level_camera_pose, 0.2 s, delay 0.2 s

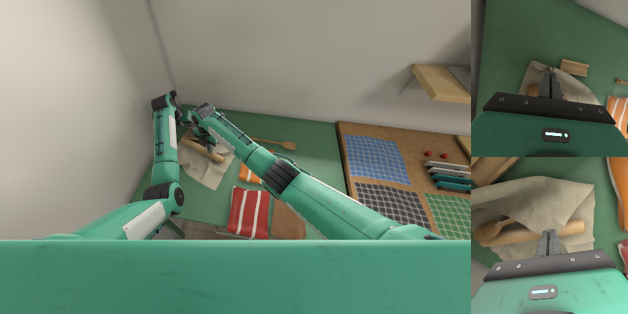R -118 671 512, 0 100 0, 86 0 -51, 4. L -223 647 646, 27 88 39, 96 -21 -17, 3. Base. Head 0 55. Camera 1505, 0 82 57, 100 0 0
R471668378500600500586500449004 L444662412527588539596479483003 B500500500 E500500

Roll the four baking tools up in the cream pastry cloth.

R471668378500600500586500449007 L444662412527588539596479483005
